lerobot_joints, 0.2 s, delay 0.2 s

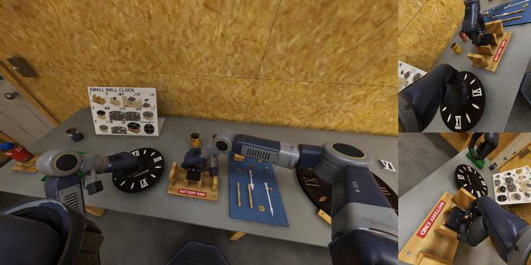R joints 18 79 -97 90 91 -48 -22, 413 80 90, 1 -2 -100, 1 100 -2, 12, tips 17 27 107, 18 64 108, 7 44 67, -10 41 60, -22 41 55. L joints 93 27 -54 126 63 -110 -34, 329 304 143, 0 -1 -100, -83 56 0, 0, tips 17 -39 106, 19 -51 108, 6 -44 68, -9 -41 61, -21 -40 55. Torso joints 651. Base. Camera 114 13 635, 70 10 -70, 15 -99 0
{"right_j1.pos": 18.4, "right_j2.pos": 78.6, "right_j3.pos": -97.5, "right_j4.pos": 89.8, "right_j5.pos": 90.7, "right_j6.pos": -48.2, "right_j7.pos": -21.8, "right_grip.pos": 13, "right_thumb_x.pos": 17.2, "right_thumb_y.pos": 27.3, "right_thumb_z.pos": 106.9, "right_index_x.pos": 17.8, "right_index_y.pos": 64.4, "right_index_z.pos": 108.1, "right_middle_x.pos": 6.5, "right_middle_y.pos": 44.4, "right_middle_z.pos": 67.1, "right_ring_x.pos": -10.2, "right_ring_y.pos": 40.9, "right_ring_z.pos": 60.4, "right_little_x.pos": -21.6, "right_little_y.pos": 40.8, "right_little_z.pos": 54.6, "left_j1.pos": 93.1, "left_j2.pos": 26.7, "left_j3.pos": -53.5, "left_j4.pos": 125.5, "left_j5.pos": 63.0, "left_j6.pos": -109.7, "left_j7.pos": -34.2, "left_grip.pos": 0, "left_thumb_x.pos": 17.2, "left_thumb_y.pos": -39.3, "left_thumb_z.pos": 106.1, "left_index_x.pos": 19.2, "left_index_y.pos": -51.0, "left_index_z.pos": 107.8, "left_middle_x.pos": 6.3, "left_middle_y.pos": -43.8, "left_middle_z.pos": 68.1, "left_ring_x.pos": -9.5, "left_ring_y.pos": -41.2, "left_ring_z.pos": 60.7, "left_little_x.pos": -21.2, "left_little_y.pos": -40.2, "left_little_z.pos": 55.2, "t1.pos": 650.8, "forward.pos": 0.0, "left.pos": 0.0, "turn_left.pos": 0.0}

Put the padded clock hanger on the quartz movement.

{"right_j1.pos": 18.4, "right_j2.pos": 78.6, "right_j3.pos": -97.5, "right_j4.pos": 89.8, "right_j5.pos": 90.7, "right_j6.pos": -48.2, "right_j7.pos": -21.8, "right_grip.pos": 18, "right_thumb_x.pos": 17.1, "right_thumb_y.pos": 23.2, "right_thumb_z.pos": 107.2, "right_index_x.pos": 17.7, "right_index_y.pos": 68.5, "right_index_z.pos": 108.3, "right_middle_x.pos": 6.5, "right_middle_y.pos": 44.4, "right_middle_z.pos": 67.0, "right_ring_x.pos": -10.4, "right_ring_y.pos": 41.2, "right_ring_z.pos": 60.4, "right_little_x.pos": -21.0, "right_little_y.pos": 40.0, "right_little_z.pos": 55.2, "left_j1.pos": 93.1, "left_j2.pos": 26.7, "left_j3.pos": -53.5, "left_j4.pos": 125.5, "left_j5.pos": 63.0, "left_j6.pos": -109.7, "left_j7.pos": -34.2, "left_grip.pos": 1, "left_thumb_x.pos": 18.2, "left_thumb_y.pos": -41.7, "left_thumb_z.pos": 105.7, "left_index_x.pos": 19.7, "left_index_y.pos": -49.8, "left_index_z.pos": 106.9, "left_middle_x.pos": 6.2, "left_middle_y.pos": -43.8, "left_middle_z.pos": 68.3, "left_ring_x.pos": -9.6, "left_ring_y.pos": -41.4, "left_ring_z.pos": 60.6, "left_little_x.pos": -20.9, "left_little_y.pos": -40.2, "left_little_z.pos": 55.2, "t1.pos": 650.8, "forward.pos": 0.0, "left.pos": 0.1, "turn_left.pos": 0.0}
